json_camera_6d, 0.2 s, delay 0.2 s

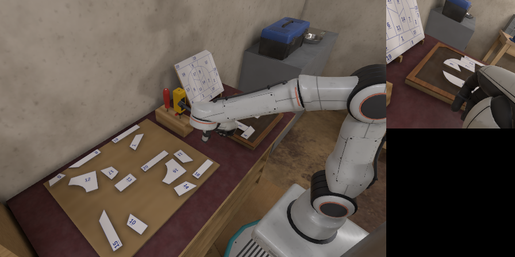R 86 27 966, -10 59 80, 69 -54 49, 21, tips 24 37 155, 24 96 156, 9 62 105, -14 57 93, -30 55 84. Base. Camera 744, 1 -74 -67
{"arm": {"position": [0.086, 0.027, 0.966], "rotation": [-0.716, -0.601, 0.355, 0.691, -0.535, 0.486], "gripper": 0.021, "thumb": [0.024, 0.037, 0.155], "index": [0.024, 0.096, 0.156], "middle": [0.009, 0.062, 0.105], "ring": [-0.014, 0.057, 0.093], "little": [-0.030, 0.055, 0.084]}, "base": [0.000, 0.000, 0.000]}

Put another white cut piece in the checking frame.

{"arm": {"position": [0.024, 0.077, 0.902], "rotation": [-0.753, -0.547, 0.366, 0.652, -0.541, 0.532], "gripper": 0.021, "thumb": [0.024, 0.037, 0.155], "index": [0.024, 0.096, 0.156], "middle": [0.009, 0.062, 0.105], "ring": [-0.014, 0.057, 0.094], "little": [-0.030, 0.055, 0.084]}, "base": [0.000, 0.000, 0.000]}
